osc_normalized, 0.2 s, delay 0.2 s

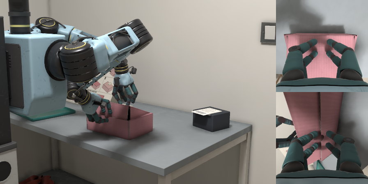R 428 2 89, 78 0 -63, -63 0 -78, 19, tips 19 -17 131, 19 18 131, -19 18 131, -19 -17 131. L 566 -1 121, 21 0 -98, -1 -100 0, 23, tips 19 20 131, 19 -19 131, -19 -20 131, -19 20 131. Base. Camera -656 -1004 485, 78 60 -20, 61 -79 0

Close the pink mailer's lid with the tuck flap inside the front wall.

[-0.002, 0.000, -0.002, 0.000, 0.000, 0.000, 0.61, 0.000, -0.007, 0.001, 0.000, 0.000, 0.000, 0.000, 0.000, 0.000, 0.000, -0.009, 0.003, 0.000, 0.000, 0.000, 0.000, 0.000, 0.000, 0.59, 0.000, 0.000, 0.000, 0.000, 0.000, 0.000, 0.000, 0.000, 0.000, 0.000, 0.000, 0.000, 0.000, 0.000, 0.000]
